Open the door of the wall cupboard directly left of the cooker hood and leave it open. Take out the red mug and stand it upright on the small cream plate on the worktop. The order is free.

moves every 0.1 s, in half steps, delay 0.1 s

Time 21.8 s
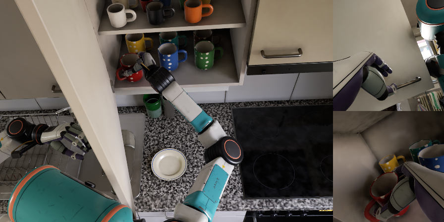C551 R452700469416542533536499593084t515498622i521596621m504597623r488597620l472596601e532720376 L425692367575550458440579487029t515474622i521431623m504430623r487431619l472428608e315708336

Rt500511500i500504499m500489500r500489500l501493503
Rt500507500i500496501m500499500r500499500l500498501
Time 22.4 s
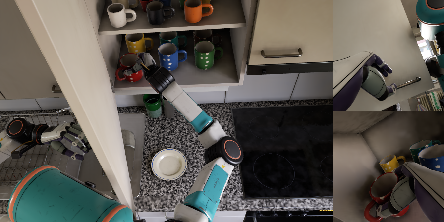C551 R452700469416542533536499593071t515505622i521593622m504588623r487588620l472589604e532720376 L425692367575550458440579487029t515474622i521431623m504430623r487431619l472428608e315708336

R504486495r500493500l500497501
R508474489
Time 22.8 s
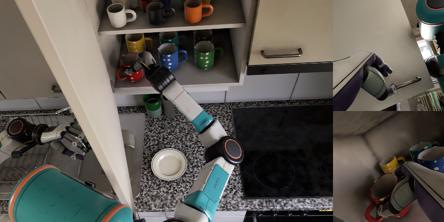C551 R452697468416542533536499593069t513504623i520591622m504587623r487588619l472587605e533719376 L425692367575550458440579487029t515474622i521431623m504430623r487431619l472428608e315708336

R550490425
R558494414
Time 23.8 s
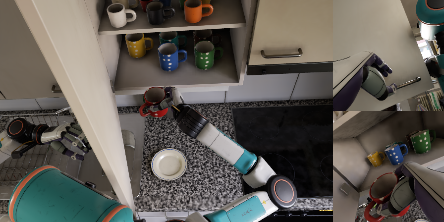C551 R477707426416542535538499593069t515504623i520591622m503587623r487587619l472586605e567723340 L425692366575550458440579487029t515474622i521431623m504430623r487431619l472428608e315708336

R504606491497506499500i500478501
R501606506497506499500
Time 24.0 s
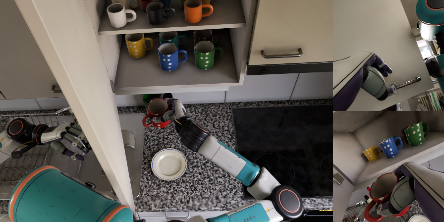C551 R478718423417542536540499592070t515504623i521591622m504587623r487587619l472586605e569725333 L425692366575550458440579487029t515474622i521431623m504430623r487431619l472428608e315708336

R498606513500506500500
R498606513500506500500
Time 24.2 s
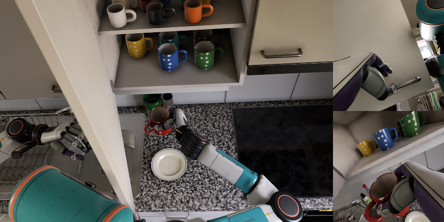C551 R479730423418542538542500591070t515504623i521591622m504587623r487587619l472586605e568730331 L425692366575550458440579487029t515474622i521431623m504430623r487431619l472428608e315708336

R499606510500508500500
R500606512500508500500e472560481
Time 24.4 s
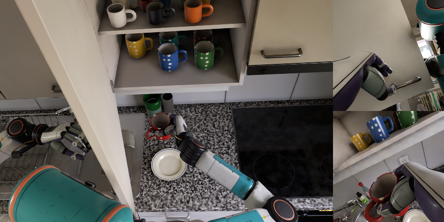C551 R478742425419542540544500590070t515504623i521591622m504587623r487587619l472586605e566737329 L425692367575550458440579487029t515474622i521431623m504430623r487431619l472428608e315708336

R498606513500508500500e468558483
R498606513500508500500
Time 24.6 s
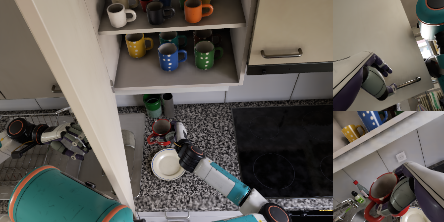C551 R478754426420542542546499589070t515504623i521591622m504587623r487587619l472586605e563744327 L425691366575550458440579487029t515474622i521431623m504430623r487431619l472428608e315708336

R498606513500508500500
R498604513500508500500
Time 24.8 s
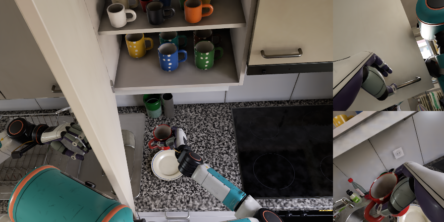C551 R478766428421542545549499587070t515504623i521591622m504587623r487587619l472586605e559751325 L425692367575550458440579487029t515474622i521431623m504430623r487431619l472428608e315708336

R500606512498506501500
R501606513498506501500e447556483
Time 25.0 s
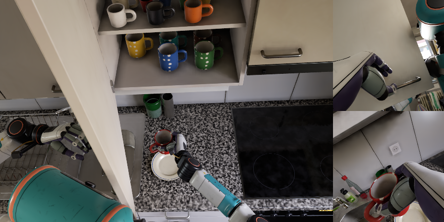C551 R478777430422542547551499586070t515504623i521591622m504587623r487587619l472586605e553758322 L425692366575550458440579487029t515474622i521431623m504430623r487431619l472428608e315708336

R501602513500508500500e443554483
R499598510e439550484
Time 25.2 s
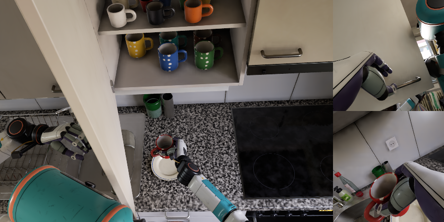C551 R478789431423542548553500585070t515504623i521591622m504587623r487587619l472586605e548764320 L425692367575550458440579487029t515474622i521431623m504430623r487431619l472428608e315708336

R498588505499504498500e442542486
R499578503e447534490
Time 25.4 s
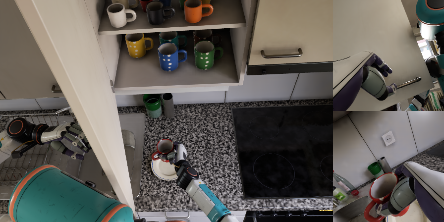C551 R478801433424542549554500584070t515504623i521591622m504587623r487587619l472586605e541770318 L425692367575550458440579487029t515474622i521431623m504430623r487431619l472428608e315708336

R502558504e460524494
R502538504500502500500e473516497
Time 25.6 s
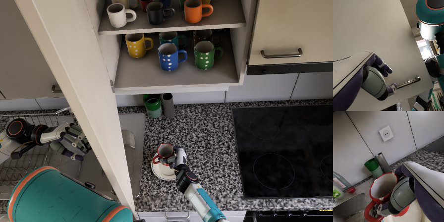C551 R478809433424542550555500583070t515504623i521591622m504587623r487587619l472586605e535774317 L425691366575550458440579487029t515474622i521431623m504430623r487431619l472428608e315708336

R503518501e488508500
Re497502499
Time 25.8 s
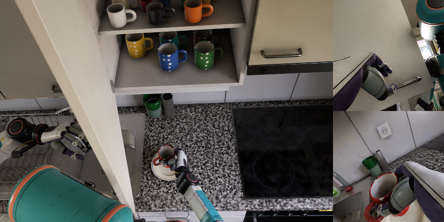C551 R478814434425542550556500583070t515504623i521591622m504587623r487587619l472586605e532776317 L425692367575550458440579487029t515474622i521431623m504430623r487431619l472428608e316708336

R499496498
R497496499 L499498498
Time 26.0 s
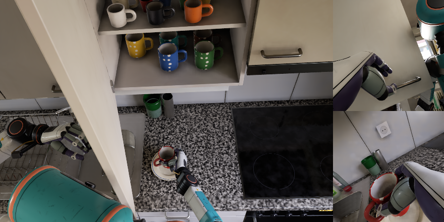C551 R478815434425542551556500583070t515504623i521591622m504587623r487587619l472586605e532776317 L425692366575550458440579487029t515474622i521431623m504430623r487431619l472428608e316708336

R497500499
R500508500
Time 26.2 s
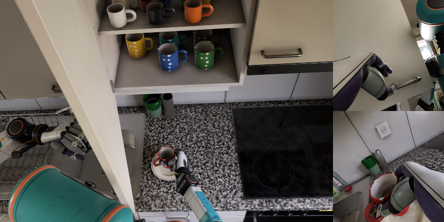C551 R478815434425542551556500583070t515504623i521591622m504587623r487587619l472586605e531776317 L425691367575550458440579487029t515474622i521431623m504430623r487431619l472428608e315708336

R500520500
R500530500
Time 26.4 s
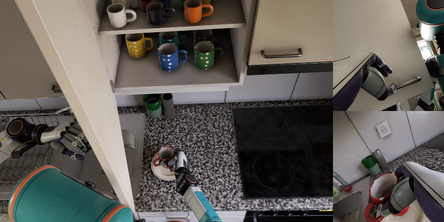C551 R478816434425542551556500583070t515504623i521591622m504587623r487587619l472586605e531776317 L425691366575550458440579487029t515474622i521431623m504430623r487431619l472428608e315708336

R500534500
R500528500
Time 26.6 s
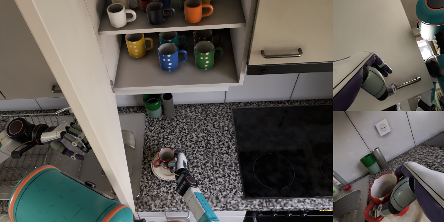C551 R478819434425542551556500583070t515504623i521591622m504587623r487587619l472586605e528778316 L425691366575550458440579487029t515474622i521431623m504430623r487431619l472428608e315708336

R500518500t503534494i499484501m500492499r500495500
R500510500t501512500i500495501m500497500r500498500
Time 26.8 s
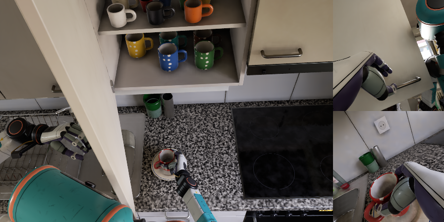C551 R478823434425542551556500583070t515504623i521591622m504587623r487587619l472586605e525779316 L425691366575550458440579487029t515474622i521431623m504430623r487431619l472428608e315708336

R502510499t500499500i500501500m500501500r500501500
Rl500501500
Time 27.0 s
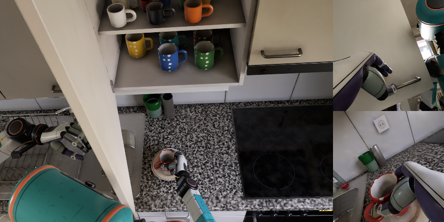C551 R478824434425542551556500583071t515504623i521591622m504587623r487588619l472586605e524779316 L425691366575550458440579487029t515474622i521431623m504430623r487431619l472428608e315708336

Ri500501500m500501500r500502500
R499502498t500501500m500501500l500502499
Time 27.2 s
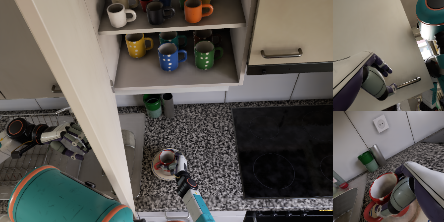C551 R478825434425542551556500583074t515501623i521593622m504588623r487588619l472586605e524780316 L425691366575550458440579487029t515474622i521431623m504430623r487431619l472428608e315708336

Rt500499500i500502500m500503500r500503500l500503499
Rt500494499i500505499m500506500r500506500l500507497
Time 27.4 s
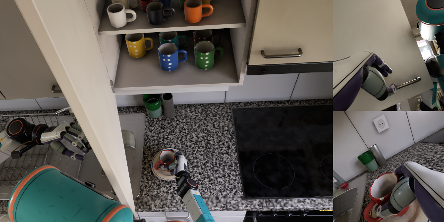C551 R478825434425542551556500583075t515501623i521594622m504589623r487589619l472587605e524780316 L425691366575550458440579487029t515474622i521431623m504430623r487431619l472428608e315708336

Rt500492499i500509497m500509500r500509500l500508497
Rt500492499i500511496m500511500r500511500l500508496
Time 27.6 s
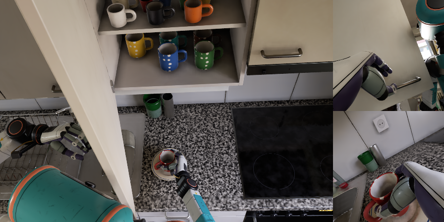C551 R478825434425542551556500583079t515499623i521596621m504591623r487592620l472590604e524780316 L425691366575550458440579487029t515474622i521431623m504430623r487431619l472428608e315708336

Rt500493500i500507498m500511500r500511500l500508496
R500500500i500502500l500506497
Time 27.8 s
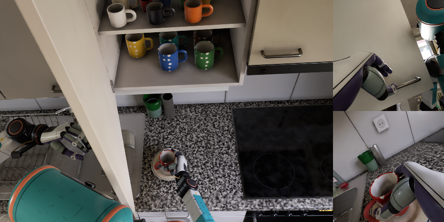C551 R478825434425542551556500583091t515494622i521602619m504598623r487598620l472595602e524780316 L425691366575550458440579487029t515474622i521431623m504430623r487431619l472428608e315708336

Rt500498500
Ri500498501
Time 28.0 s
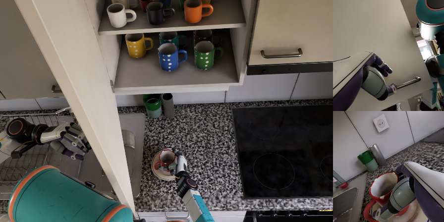C551 R478825434425542551556500583093t515490622i521605618m504604623r487605620l472600599e523780316 L425691366575550458440579487029t515474622i521431623m504430623r487431619l472428608e315708336

hold
R506496494
R518492488
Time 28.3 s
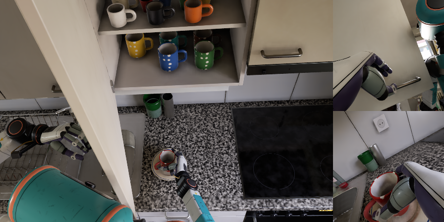C551 R478825434425542551556500583093t515490622i521604619m504605623r487606620l472601599e523780316 L425691366575550458440579487029t515474622i521431623m504430623r487431619l472428608e315708336

R537488475
R555482463
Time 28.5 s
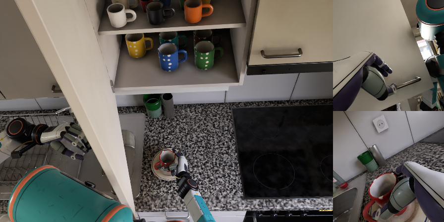C551 R479825433425543551556500583093t515490622i521603619m504605623r487606620l472601599e525779315 L425691366575550458440579487029t515474622i521431623m504430623r487431619l472428608e315708336

R568472454
R574462448
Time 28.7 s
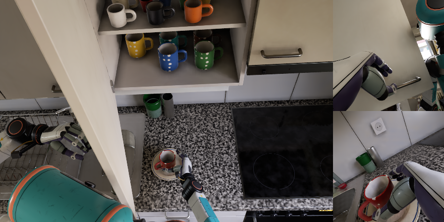C551 R485823429425543551556500583093t515490622i521603619m504605623r487606620l472601599e531777311 L425691366575550458440579487029t515474622i521431623m504430623r487431619l472428608e315708336

R572456452
R565456457
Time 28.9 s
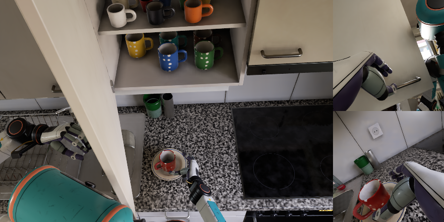C551 R495818422425543551556500583093t515490622i521603619m504605623r487606620l472601599e542771303 L425691366575550458440579487029t515474622i521431623m504430623r487431619l472428608e315708336

R551462465 L500500500
R535474476
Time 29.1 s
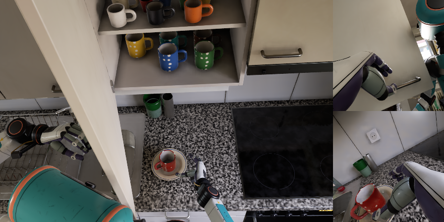C551 R501814419425543551556500583093t515490622i521603619m504605623r487606620l472601599e545769301 L425691366575550458440579487029t515474622i521431623m504430623r487431619l472428608e315708336

R518486488
R507494496
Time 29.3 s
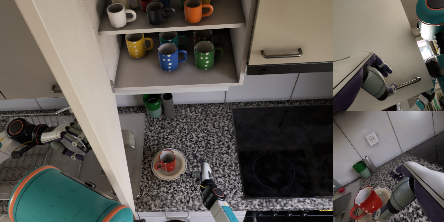C551 R505811416425543551556500583093t515490622i521603619m504605623r487606620l472601599e549766298 L425691366575550458440579487029t515474622i521431623m504430623r487431619l472428608e315708336

hold
hold
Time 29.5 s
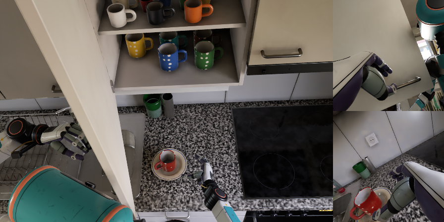C551 R506810415425542551556500583093t515490622i521603619m504605623r487606620l472601599e550765297 L425692366575550458440579487029t515474622i521431623m504430623r487431619l472428608e315708336

hold
hold
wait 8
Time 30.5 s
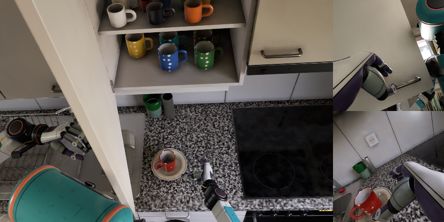C551 R506810415425542551556500583093t515490622i521603619m504605623r487606620l472601599e550765297 L425691366575550458440579487029t515474622i521431623m504430623r487431619l472428608e315708336

hold
hold
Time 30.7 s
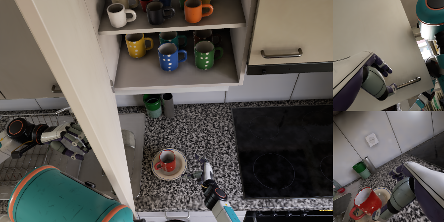C551 R506810415425542551556500583093t515490622i521603619m504605623r487606620l472601599e550765297 L425691366575550458440579487029t515474622i521431623m504430623r487431619l472428608e315708336

done
